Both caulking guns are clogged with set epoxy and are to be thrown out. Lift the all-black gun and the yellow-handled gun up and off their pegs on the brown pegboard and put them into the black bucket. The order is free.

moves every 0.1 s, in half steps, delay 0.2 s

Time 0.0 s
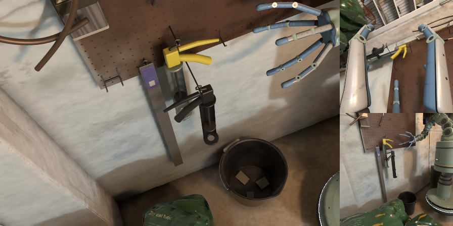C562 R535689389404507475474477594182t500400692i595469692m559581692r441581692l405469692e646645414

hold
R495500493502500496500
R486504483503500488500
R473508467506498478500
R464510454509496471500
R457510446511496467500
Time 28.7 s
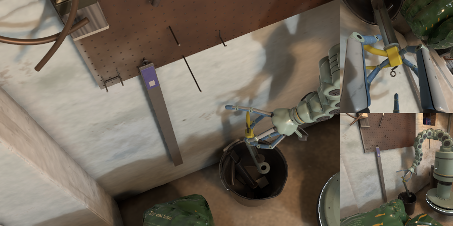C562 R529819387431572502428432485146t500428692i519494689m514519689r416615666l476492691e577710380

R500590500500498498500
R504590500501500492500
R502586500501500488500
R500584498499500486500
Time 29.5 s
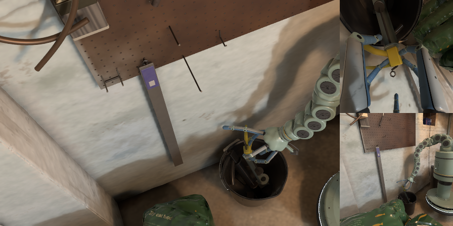C562 R528856387442581501419443485146t500428692i519494689m514519689r416615666l476492691e582741394

R494530499500502476500e447500469
R496524500500500478500e441498464
R496518500502500482500e442498456
R498510502501502486500e448496453
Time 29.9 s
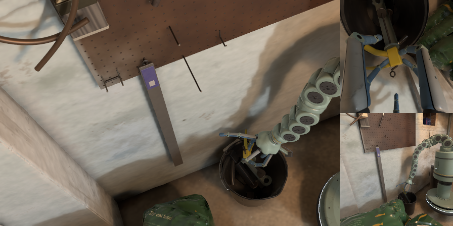C562 R529865386457590500411457486147t500428692i519494689m514519689r416615666l476492691e573743389

Re464496458
R500498500502500496500
hold
hold
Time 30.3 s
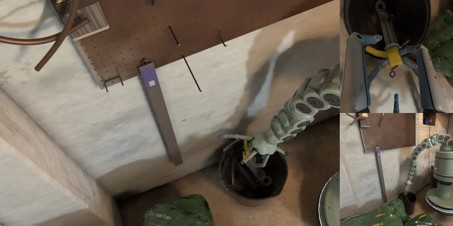C562 R529867387462592500408462486147t500428692i519494689m514519689r416615666l476492691e567742382

hold
hold
Rt500491500i510497500m507509500l488496500
Ri517494504m511515504l482494503
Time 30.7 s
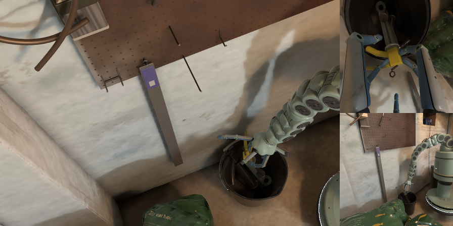C562 R529867387462593501408463485147t500428692i519494689m514519689r416615666l476492691e566742382

Rt500492500i517494504m511515504l482494503
R500502500t500493499i518494503m511515502l482494502
Rt500493500i518494502m511515501l482494501
Rt500494500i518494502m511515501l482494501
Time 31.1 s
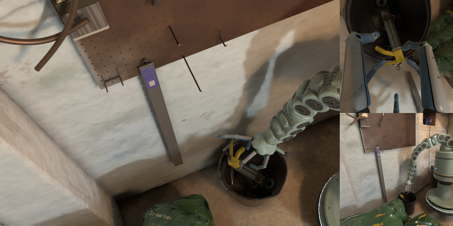C562 R529867387462593501408463485167t500417692i537488693m526535692r416615666l457486694e566742381

Rt500495500i518494500m511515500l482494499
Rt500496499i518494499m511516498l482494498
Rt500499500i518494499m511515498l482494498
Rt500502500i518494498m508511499l486495498
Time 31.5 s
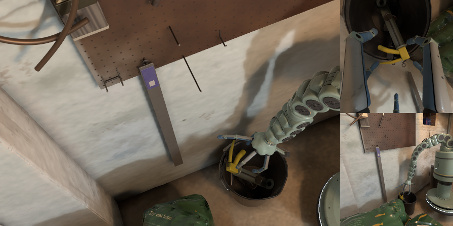C562 R529867387463593501408463485182t500409691i561480694m540555693r416615666l433478693e566742381

Rt500505501i515495498m505507500l491497499
Rt500504500m504505500
hold
hold
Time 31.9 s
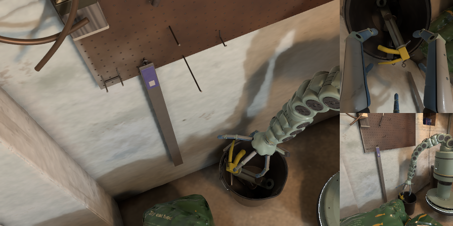C562 R529867387463593501408463485182t500413692i581474692m549567692r416615666l418474692e566742381

R500482502t500491500i509497500m506509500r528462525l491497500
R502458502t500486500i514496500m509512500r525466525l487496500
R502434500
R504418498
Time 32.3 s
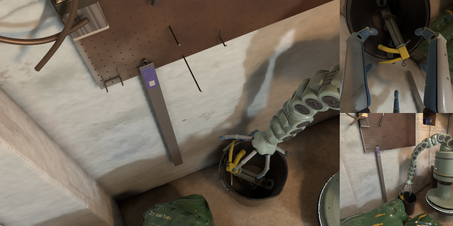C562 R529863387462593501408463486182t500405692i591470692m556577692r436588687l409471692e565738382

R512408499500500500500l499500500
R520404500
R526410501
R526420501
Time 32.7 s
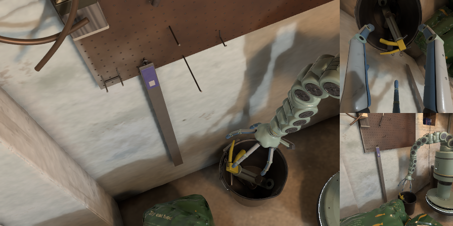C562 R532844387462592502408463486182t500399691i596469692m559581692r441581691l405469692e566719384

R520440498
R512458499
R508480499
R502492500
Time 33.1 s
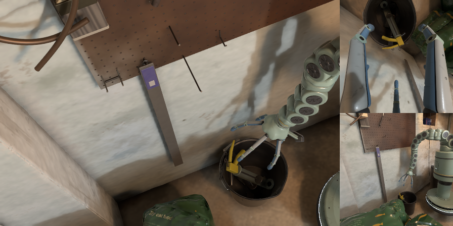C562 R536831387462593502408463486182t500399691i596469692m559581692r441581691l405469692e573706388

hold
hold
hold
hold
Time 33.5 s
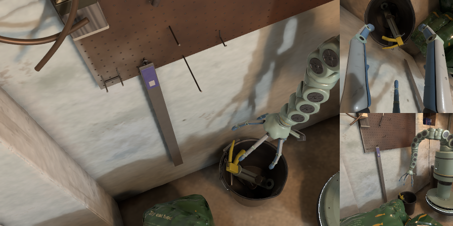C562 R536830387462593501408463485182t500399691i596469692m559581692r441581691l405469692e573705389

hold
hold
hold
hold
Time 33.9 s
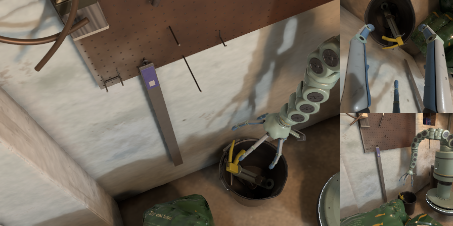C562 R536830387462593501408463485182t500399691i596469692m559581692r441581691l405469692e573705389

hold
hold
hold
hold
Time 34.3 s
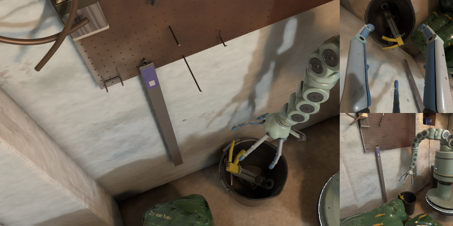C562 R536830387462593501408463485182t500399691i596469692m559581692r441581691l405469692e573705389

done
